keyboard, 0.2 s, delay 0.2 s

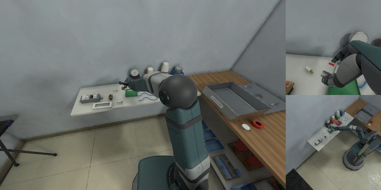R -157 510 615, -58 79 21, 13 -17 98, 26, tips 15 18 124, 15 75 125, 6 44 65. Base. Camera 623, 0 71 71, 100 0 0

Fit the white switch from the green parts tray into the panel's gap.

> a45 r2 s8 i1 q3 j1 x15
